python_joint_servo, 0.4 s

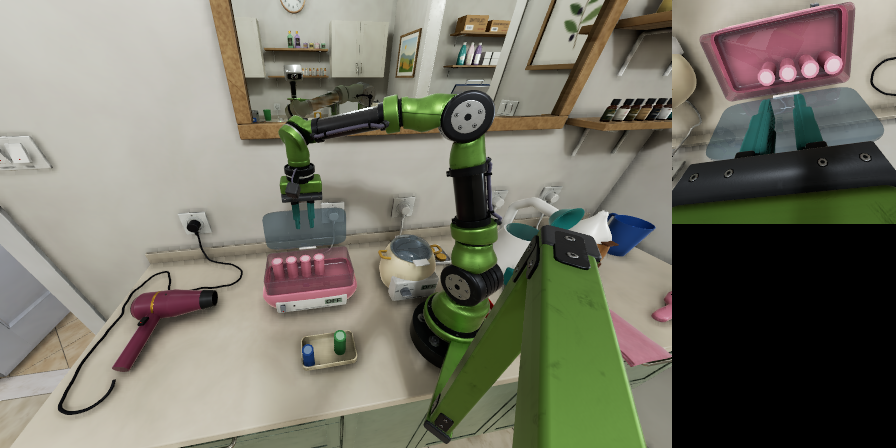R joints 24 16 43 92 -38 92 38, 393 77 1046, 0 0 -100, 70 71 0, 25. Camera 33 428 1366, 49 -67 -55, -81 -59 0
arm.servo_j([0.420, 0.276, 0.751, 1.601, -0.670, 1.603, 0.661])
arm.gripper.move(0.025)

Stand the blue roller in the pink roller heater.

arm.servo_j([0.322, 0.205, 0.802, 1.855, -0.545, 1.359, 0.933])
arm.gripper.move(0.055)
